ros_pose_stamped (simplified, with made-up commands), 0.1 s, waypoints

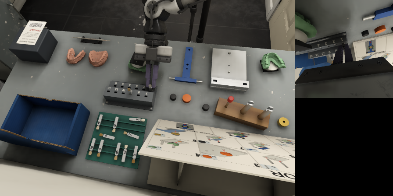R 704 -142 45, 77 -15 -63, 21 98 2, 8. Base. Camera 1018 -112 609, -42 -7 -90, 2 100 -9
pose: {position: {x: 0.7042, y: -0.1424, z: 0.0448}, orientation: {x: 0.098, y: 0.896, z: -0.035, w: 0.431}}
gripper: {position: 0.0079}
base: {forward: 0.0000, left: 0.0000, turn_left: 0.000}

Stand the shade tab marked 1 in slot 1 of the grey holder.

pose: {position: {x: 0.7044, y: -0.1424, z: 0.0438}, orientation: {x: 0.091, y: 0.897, z: -0.037, w: 0.431}}
gripper: {position: 0.0000}
base: {forward: -0.0006, left: 0.0004, turn_left: 0.000}
